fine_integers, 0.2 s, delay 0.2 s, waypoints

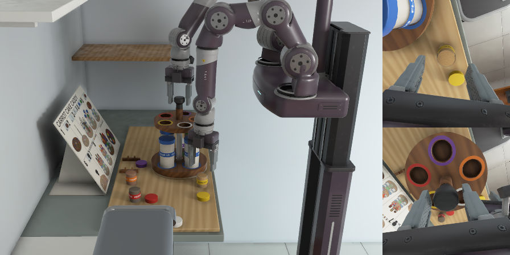R 424 -5 276, 1 1 -100, -97 26 0, 54. L 345 145 97, 1 0 -100, -86 50 0, 70. Base. Camera 436 1548 798, -3 -93 -37, -100 3 1
42395,-541,27617,-19101,24833,16,5422,34518,14547,9727,-15602,27193,-8,7045,0,0,0

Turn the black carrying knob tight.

42383,-519,27581,-19035,24883,26,1422,34536,14559,9715,-15739,27038,71,5245,19,-50,-2
